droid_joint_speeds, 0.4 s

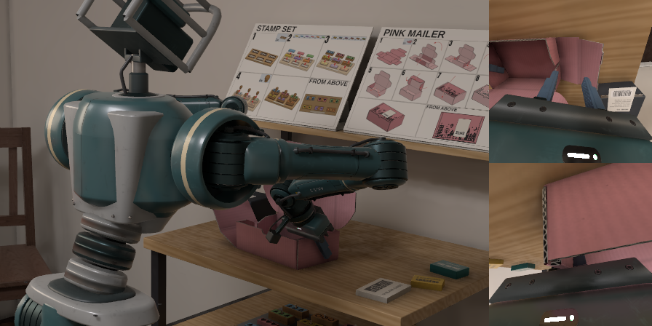R joints 87 30 -111 114 -140 75 -78, 491 -97 27, 60 -4 -80, 8 100 1, 9. L joints 92 44 -88 98 95 -86 35, 482 170 131, 2 -13 -99, 34 93 -11, 46. Torso joints 339. Base. Camera -906 -1229 567, 69 70 -18, 71 -70 2

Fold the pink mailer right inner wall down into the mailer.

[-0.01, 0.00, -0.01, -0.01, -0.01, -0.01, 0.01, 0.92, -0.05, 0.39, 0.03, -0.06, 0.05, 0.13, 0.10, 0.58, 0.006, 0.000, 0.000, 0.000]
